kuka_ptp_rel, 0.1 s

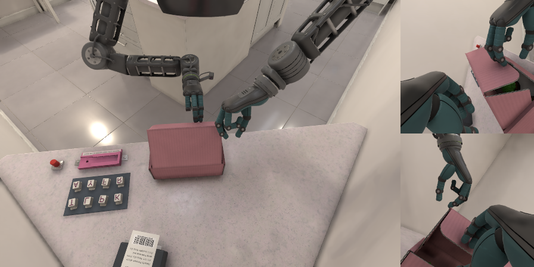R joints 36 30 -88 119 -51 -82 88, 456 8 138, 77 8 -63, 63 7 78, 36, tips 15 21 124, 24 72 126, 6 72 125, -10 40 66. L joints 126 38 -146 111 165 -2 -94, 561 109 210, 49 -6 -87, -11 99 -13, 22, tips 15 -28 125, 24 -65 126, 6 -65 125, -10 -41 66. Torso joints 387. Base. Camera 870 33 666, -55 -2 -83, -4 100 0

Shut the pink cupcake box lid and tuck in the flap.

L: PTP_REL {A1 -1.56, A2 -5.78, A3 0.71, A4 -5.53, A5 -0.09, A6 -4.00, A7 9.03}
L: GRIP(22.5)
